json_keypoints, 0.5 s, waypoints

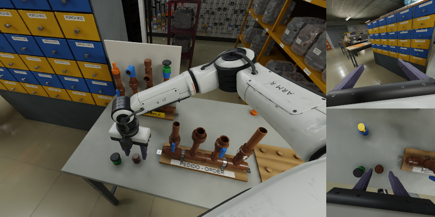R 440 -44 68, 0 0 -100, -59 -81 0, 61. L 416 485 243, 96 20 -21, 21 -98 0, 128. Base. Head -24 45. Camera 144 -33 606, 65 -29 -71, -41 -91 0
{"right": {"points": [439.4, -43.4, 187.5, 463.6, -10.8, 67.5, 415.7, -76.2, 67.5]}, "left": {"points": [300.9, 460.9, 268.6, 430.9, 412.6, 243.3, 400.5, 557.4, 243.1]}, "base": [0.0, 0.0, 0.000], "head": [-0.417, 0.786]}

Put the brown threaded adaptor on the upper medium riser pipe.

{"right": {"points": [444.4, -38.8, 143.3, 468.6, -6.2, 23.3, 420.7, -71.6, 23.3]}, "head": [-0.415, 0.785]}
